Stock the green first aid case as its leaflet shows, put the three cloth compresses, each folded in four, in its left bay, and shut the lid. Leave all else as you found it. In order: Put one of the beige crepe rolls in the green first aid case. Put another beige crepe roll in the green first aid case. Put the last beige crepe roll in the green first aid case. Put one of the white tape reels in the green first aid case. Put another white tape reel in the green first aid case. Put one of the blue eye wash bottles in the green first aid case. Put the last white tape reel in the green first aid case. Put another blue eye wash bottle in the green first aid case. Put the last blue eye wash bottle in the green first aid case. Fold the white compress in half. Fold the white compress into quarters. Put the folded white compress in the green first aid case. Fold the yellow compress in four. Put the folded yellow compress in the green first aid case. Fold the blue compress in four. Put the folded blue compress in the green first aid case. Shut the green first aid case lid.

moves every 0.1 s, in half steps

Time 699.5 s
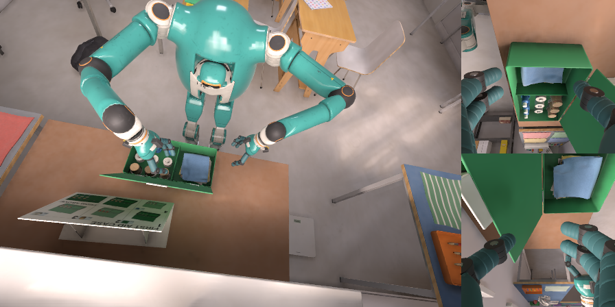C563 R477673322545589492511504599050t500466646i512533647m488533647e414648386 L544708353453588500490495401080t500549646i512452647m488452647e634639390

R473484431503500492500 L553498522508502513500
R475496430503500494500 L551500520508502513500
R478500436501500496500 L544500517507502511500
R484504452502502498500 L532500512505500507500
R490502469 L519500508503500506500
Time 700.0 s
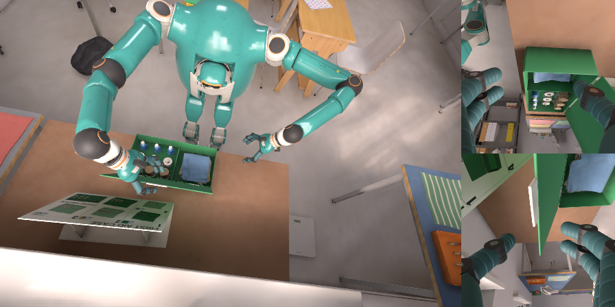C563 R471670305550586495510499599050t500466646i512533647m488533647e429640379 L556707358444583505490499401080t500549646i512452647m488452647e642636401

R494502487 L509500505
hold
R498500498500500500500
hold
hold
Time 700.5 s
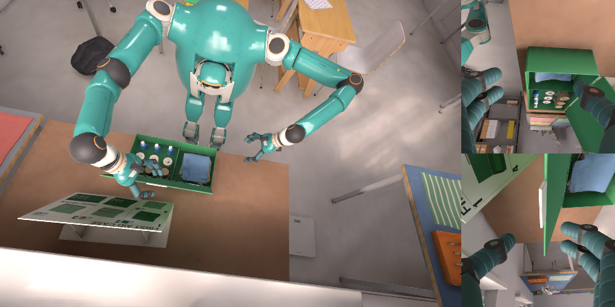C563 R470671303550586495511499599050t500466646i512533647m488533647e432638378 L557707358443582506489500401080t500549646i512452647m488452647e643636403

hold
hold
R500504502
R500508502
R498510502
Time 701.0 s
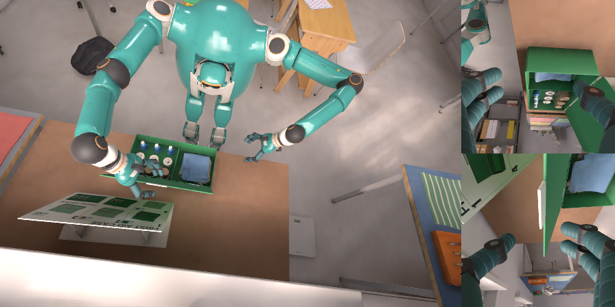C563 R470671303550587495510499599050t500466646i512533647m488533647e431639378 L557707358443582506489500401080t500549646i512452647m488452647e643636403

R498510502t500501500m500499500
R498512502
R498512502
R498510502t500502500i500498500m500498500
R500510502t500501500i500499500m500499500
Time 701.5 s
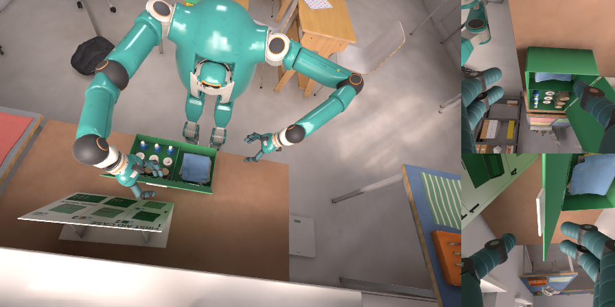C563 R470674304550586495511499599049t500467646i512533647m488532647e430641379 L557707358443582506489500401080t500549646i512452647m488452647e643636403

R500512504
R499512504t500501500i500499500m500499500
R498512502t500505499i500496499m500496499
R500510502t500501500i500499500m500499500
R500510502t500505499i500496499m500496499
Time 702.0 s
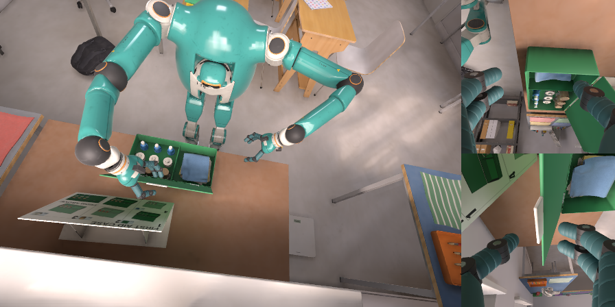C563 R470677304550586495511499599043t500470645i512530646m488530646e428644379 L557707358443582506489500401080t500549646i512452647m488452647e643636403

R498512502t500501500i500499500m500499500
R498512502t500504499i500497499m500497499
R500510502t500503500i500497500m500497500e493502505
R500510502t500504501i500496501m500496501e493500505
R498510502t500503501m500496501
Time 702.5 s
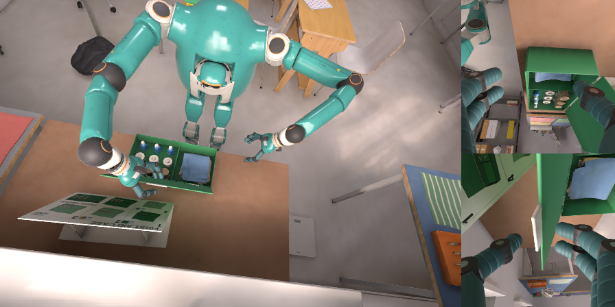C563 R470680305550586495511499599035t500474645i512526646m488526646e426645380 L557707358443582506489500401080t500549646i512452647m488452647e643636403

R498512502t500504500i500496500m500496500
R500512502t500505500i500495500m500495500
R500512504i500495500m500495500
R499510504t500503500i500495500m500496500
R498506502t500503499i500497499m500497499
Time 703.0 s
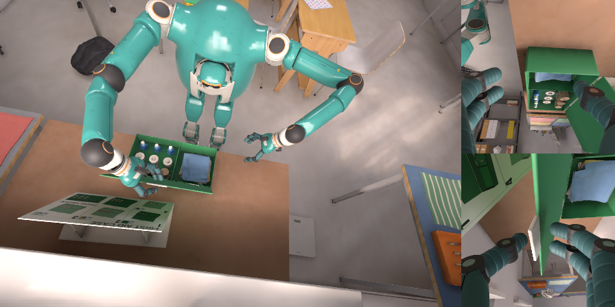C563 R469684306550586495511499599023t500480646i512520647m488520647e425647381 L557708358443582506489500401080t500549646i512452647m488452647e643636403

Rt500501500i500498500m500499500
Rm500499500
Rt500504500i500496500m500496500
Rt500504500i500495500m500495500
Rt500502499i500498499m500498499
Rt500501500i500499500m500499500
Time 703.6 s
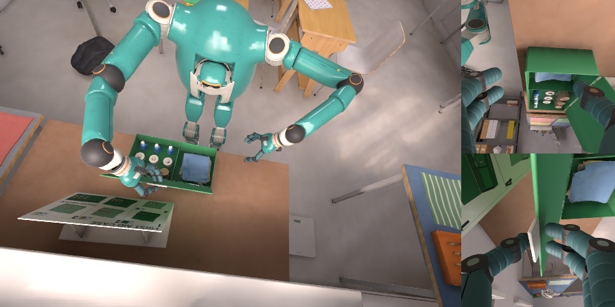C563 R469684306550586495511499599014t500484645i512515646m488515646e425648381 L557707358443582506489500401080t500549646i512452647m488452647e643636403

R500500500498500500500t500501500i500499500m500499500
R500498504496500500500t500505499i500497499m500497499
R501498510496500500500t500499500i500501500m500501500
R499496512496500499500t500502499i500498499m500498499
R499496510496500499500t500505498i500497499m500497499
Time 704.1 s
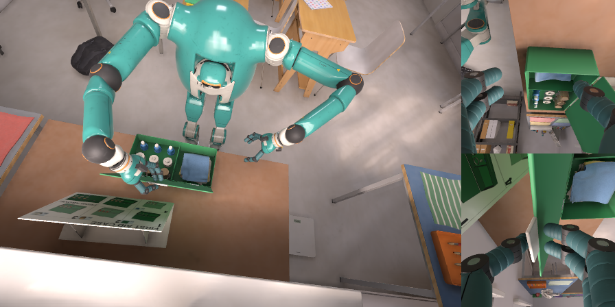C563 R470683307550586493511502599012t500485645i512514646m488514646e421649383 L557707358443582506489500401080t500549646i512452647m488452647e643636403

R501496512t500506498i500496499
R501496512496500500500
R501496510m500498500
R501496510496500499500i500498500
R501496512
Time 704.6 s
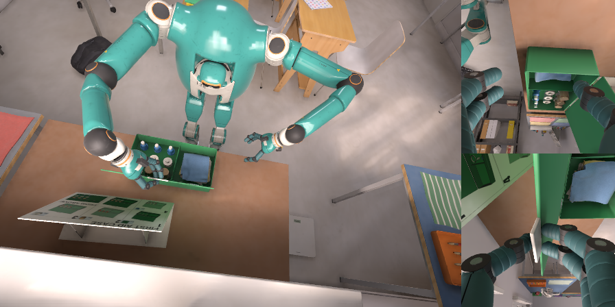C563 R470682310550586490511506599005t500489644i512512645m488511645e416651385 L557707358443582506489500401080t500549646i512452647m488452647e643636403

R501496512496500499500
R501498512t500501500
R501498512496500500500i500499500
R501498510496498500500m500501500
R501498508t500500501m500501501
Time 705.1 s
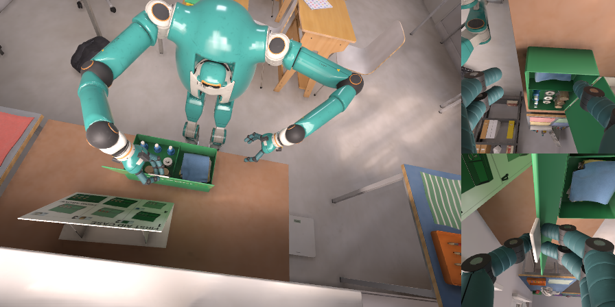C563 R470681313551585487510509599005t500489644i512511646m488510645e412653388 L557707358443582506489500401080t500549646i512452647m488452647e643636403

Ri500501500m500502501
R500500502t500499500
hold
hold
R501498506498500498500t500498501i500501501m500502501
R501498512496500499500t500498501
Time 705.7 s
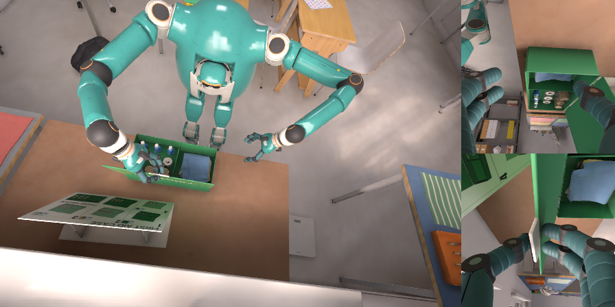C563 R470681314551585486510510599008t500487645i512512646m488512646e411653389 L557708358443582506489500401080t500549646i512452647m488452647e643636403

R501498510496500500500t500498501i500501501
R500500504
hold
R500500500
R500500500
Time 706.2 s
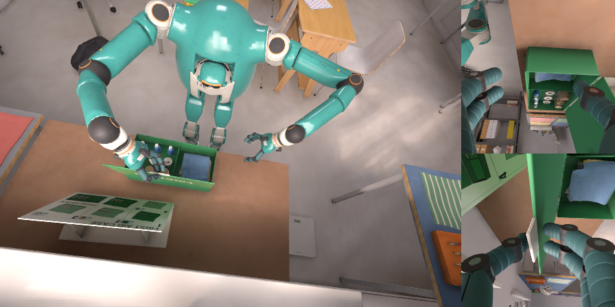C563 R470681316551585485510512599011t500485646i512513647m488513647e410654390 L557707358443582506489500401080t500549646i512452647m488452647e643636403

R500498504498500500500
R501496512496502500500
R502496516494502501500
R502498518494500499500
R502498520494500499500t500501500
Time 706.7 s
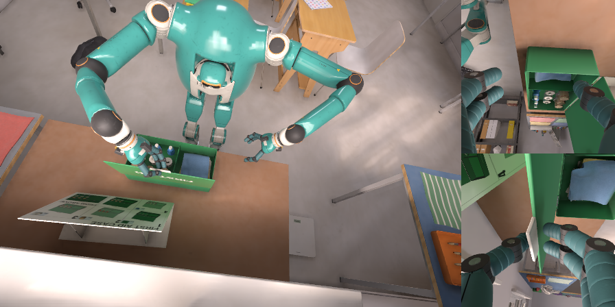C563 R471680319551584481511516598011t500485646i512513647m488513647e406655393 L557707358443582506489500401080t500549646i512452647m488452647e643636403

R503498524494500499500
R503498528492498499500
R504500530490498499500
R504500532490500499500
R504500534490500499500
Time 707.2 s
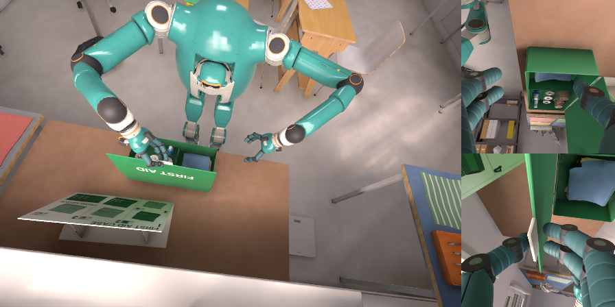C563 R472680327552581473511525596011t500486646i512513647m488513647e400658399 L557707358443582506489500401080t500549646i512452647m488452647e643636403

R504502536490498497500
R505504538488498497500
R505506540488500499500
R505508542488498499500
R503512542486498498500
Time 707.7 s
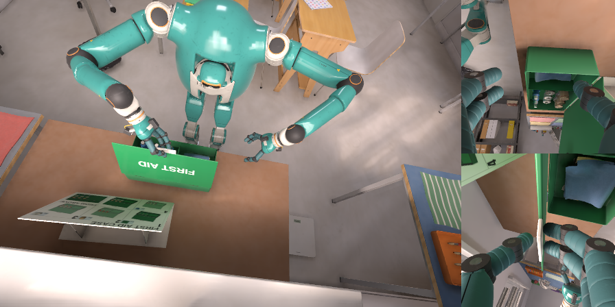C563 R473682338553577465510536593011t500486646i512514647m488513647e392661408 L557707358443582506489500401080t500549646i512452647m488452647e643636403

R505514542486498498500
R505516544486498500500
R505516544484498500500
R505520544484498498500
R505524544486498498500
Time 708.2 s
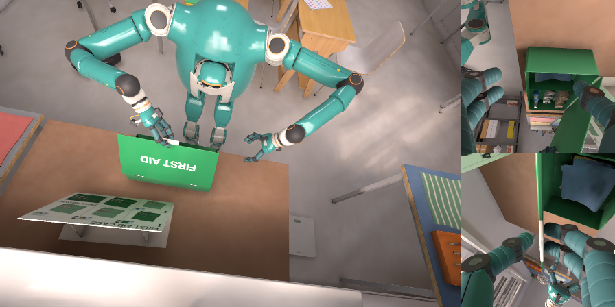C563 R474686350555570454510549587011t500486646i512514647m488514647e385664420 L557707358443582506489500401080t500549646i512452647m488452647e643636403

R505526544486498500500
R505528542484498500500
R505530540484498498500
R505532538486498498500
R505532538486498500500
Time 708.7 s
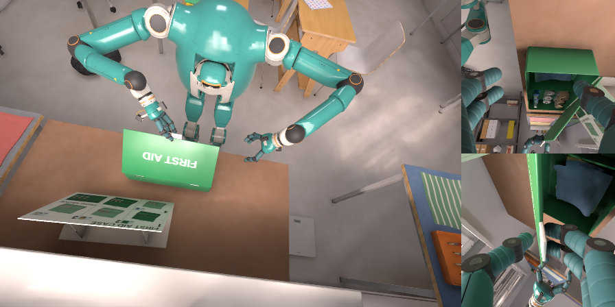C563 R475694361557562446509561579011t500486646i512514647m488514647e381669434 L557707358443582506489500401080t500549646i512452647m488452647e643636403

R504532536486496500500
R504532534486496500500m500498499
R504534532486498500500
R504534530486498500500
R503532528488498499500e507538556
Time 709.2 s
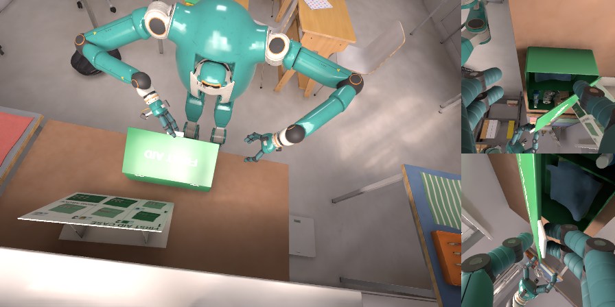C563 R476703369558554439507571570011t500486646i512514647m488514647e381676447 L557707358443582506489500401080t500549646i512452647m488452647e643636403

R503532526488498499500m500498499e513540555
R503532522488498499500e512532551
R502530520490498499500e509522543
R502528518490498499500e509518539
R502528516490498499500e510516535
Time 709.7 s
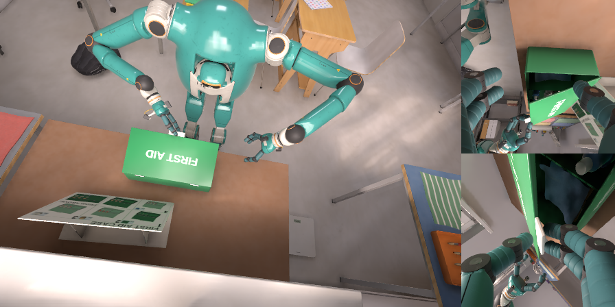C563 R477711375560546435507578562011t500486646i512514647m488514646e384684460 L557708358443582506489500401080t500549646i512452647m488452647e643636403

R502524514492498499500m500498500e510514531
R501522512492498501500
R501520510494498501500
R501518508494498499500m500497499
R501514506
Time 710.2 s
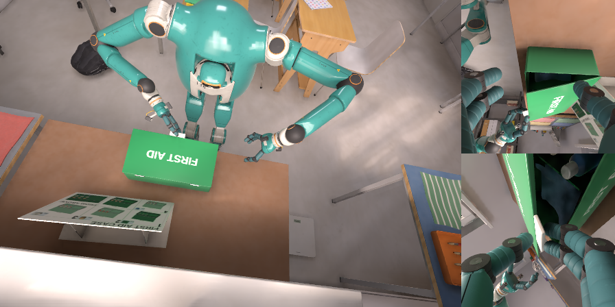C563 R477716377561542433506582557011t500486646i512514647m488514647e386687467 L557707358443582506489500401080t500549646i512452647m488452647e643636403

R500510504498500500500
hold
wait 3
R500500500
R500504502498500500500
R500506502
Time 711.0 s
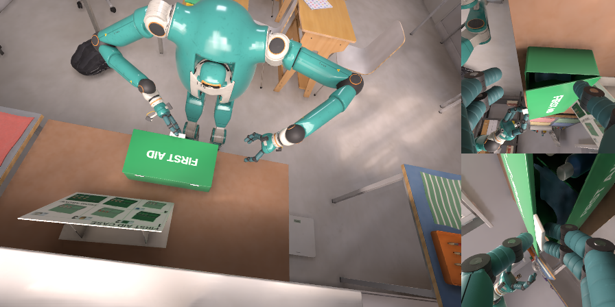C563 R477718378561541432506583556011t500486646i512514647m488513647e387688469 L557707358443582506489500401080t500549646i512452647m488452647e643636403

R500508502498500500500
R500508502
R500508504496498499500
R500508502
R500510502498500500500
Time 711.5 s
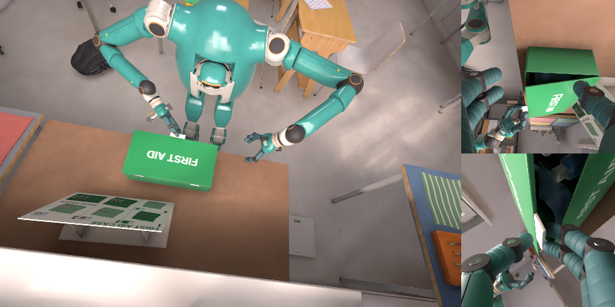C563 R477720378562539432506584553011t500486646i512514647m488513647e387689470 L557707358443582506489500401080t500549646i512452647m488452647e643636403

R500508502498500500500
R500508502496500500500
R500510502
R500510502498500500500
R500508502
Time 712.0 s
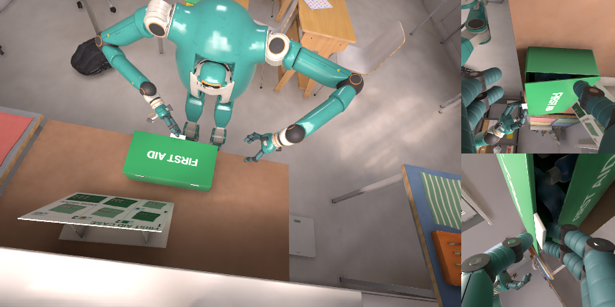C563 R477722379562538431506586551011t500486646i512514647m488513647e389690472 L557707358443582506489500401080t500549646i512452647m488452647e643636403

R500508502498498500500
R500508502496498500500
R500508500m500498499
R500508500498500498500
R500508500496500499500
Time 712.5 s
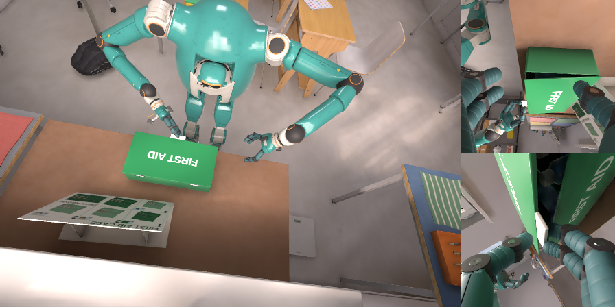C563 R477725380562535430505587549010t500486646i512514647m488513646e389691473 L557707358443582506489500401080t500549646i512452647m488452647e643636403

R500510502
R500508502498500500500
R500508500498500500500i500499499m500499500
R500510500498500500500
R500510502496500500500
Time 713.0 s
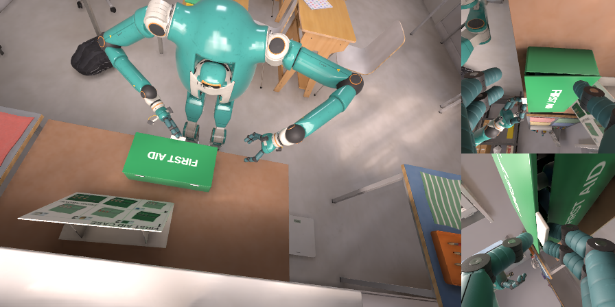C563 R477727380562534430505588547011t500486646i512514647m488513646e391692475 L557707358443582506489500401080t500549646i512452647m488452647e643636403

R500508502
R500508500498498500500m500499500
R500508500498498500500i500498499m500501500
R500508502
R500508502498500500500
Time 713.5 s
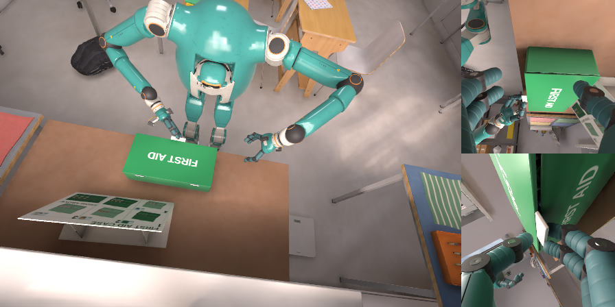C563 R477729380563532429505589545011t500486646i512514646m488513646e391693476 L557707358443582506489500401080t500549646i512452647m488452647e643636403

R500508500496500500500
R500508500
R500510502498500500500i500498500
R500510502498498500500i500500501
R500508500496498500500
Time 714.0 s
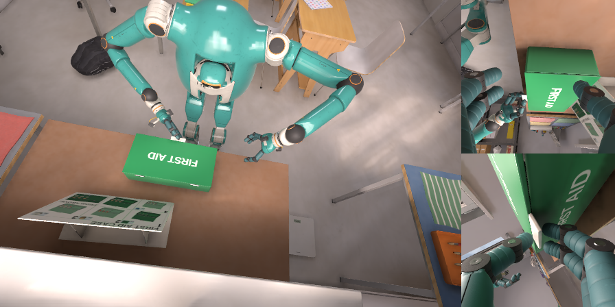C563 R478732380563530429504590542010t500486646i512513647m488513646e392694476 L557707358443582506489500401080t500549646i512452647m488452647e643636403

R498508500
R500510502498500498500
R500510500498500498500
R500512500498500500500
R500512500498500502500
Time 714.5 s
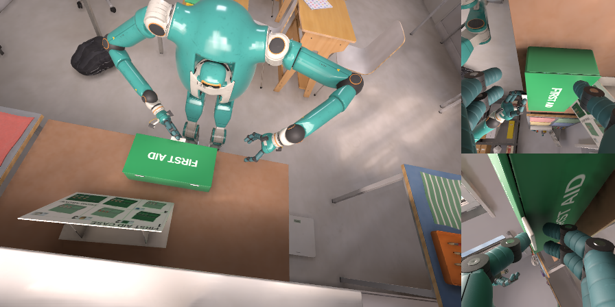C563 R478734380564528428505592540013t500483646i512513647m488513646e394695477 L557707358443582506489500401080t500549646i512452647m488452647e643636403

R500500500500500500500t500502499
hold
Rt500504498
Rt500504499
hold
Rt500504499
R498502500500500502500t500500499i500504500m500504500
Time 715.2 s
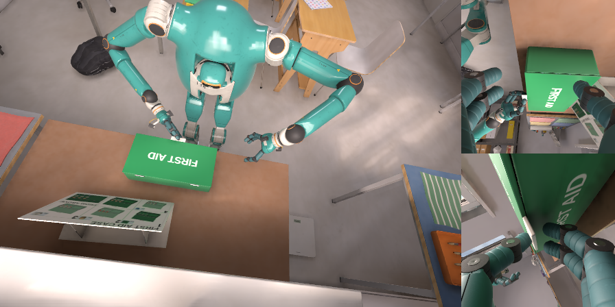C563 R478733380564528428505592540012t500484646i512513647m488514646e394695477 L557707358443582506489500401080t500549646i512452647m488452647e643636403

R497500504
R492498513t500499499
R483494522t500496499i500504500m500504500
R471492530
R464490535t500493500i500506499m500506500
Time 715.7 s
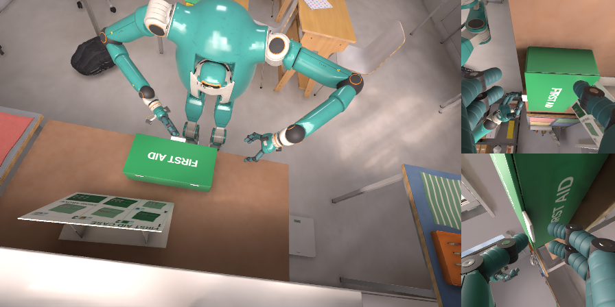C563 R473732386564528428504592540022t500480645i512519647m488519646e391691482 L557707358443582506489500401080t500549646i512452647m488452647e643636403

R460490535t500496501i500504500m500504501
R456490532t500493501i500507500m500507500
R453488528t500496501i500504500m500504500
R452484522t500491500i500509500m500509500
R450480518t500497500i500503500m500503500
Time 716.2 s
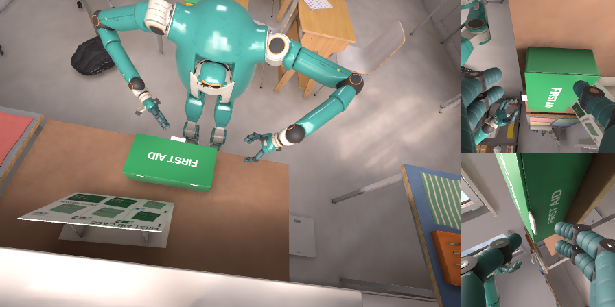C563 R460729393564528428504592540040t500471646i512528647m488528647e386677489 L557707358443582506489500401080t500549646i512452647m488452647e643636403

R449480514t500490500i500510500m500510500
R449480512t500497500i500503500m500503500
R447478513498500500500t500490500i500511500m500510500
R447478513t500497500i500503500m500503500e486446504
R451480512t500490500i500510500m500510500
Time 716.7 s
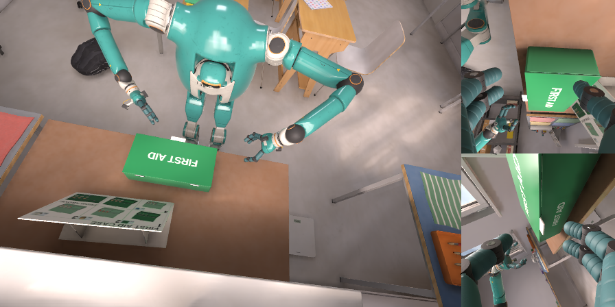C563 R445722397564528428504592539057t500462646i512536647m488536647e381662492 L557707358443582506489500401080t500549646i512452647m488452647e643636403

R457482509t500497500i500503500m500503500
R469488508t500490500i500510500m500510500
R480492504t500484500i500516500m500516500
R490498501t500483500i500517500m500517500
hold
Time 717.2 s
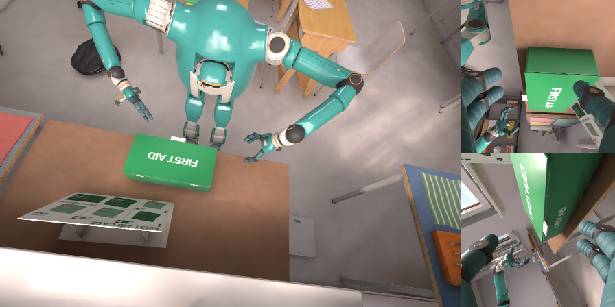C563 R439720398564528428504592539094t500444646i512555647m488554647e380655493 L557707358443582506489500401080t500549646i512452647m488452647e643636403

hold
hold
hold
hold
hold
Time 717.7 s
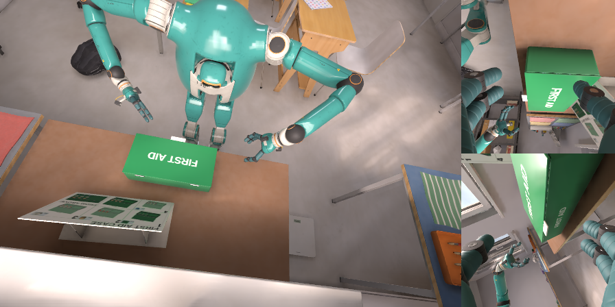C563 R439720398564528428504592539099t500441646i512558647m488557647e380655493 L557707358443582506489500401080t500549646i512452647m488452647e643636403

hold
hold
hold
hold
hold
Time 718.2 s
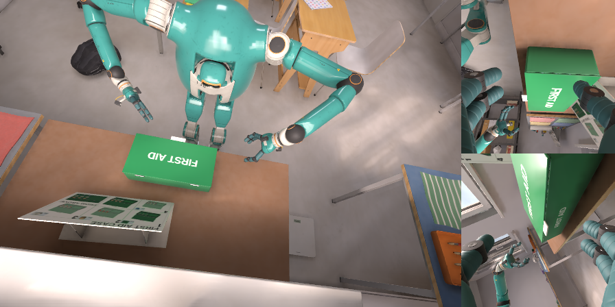C563 R439720398564528428504592539099t500441646i512558647m488557647e380655493 L557707358443582506489500401080t500549646i512452647m488452647e643636403

done
